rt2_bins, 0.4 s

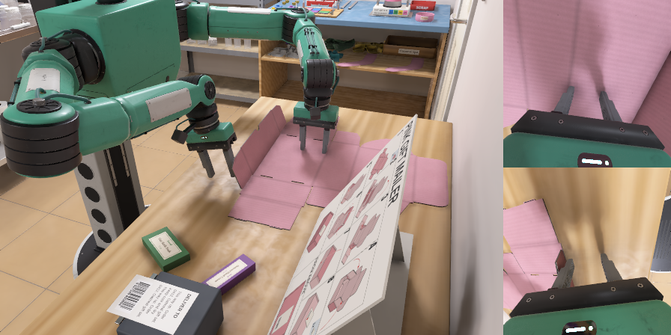R 443 -164 30, 24 2 -97, -97 -5 -24, 53. L 610 62 15, 0 1 -100, -100 -6 0, 50. Base. Camera 858 -883 567, -36 76 -54, 91 41 -3

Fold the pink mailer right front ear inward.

0 161 137 134 127 137 129 70 128 128 126 128 128 128 139 128 128 128
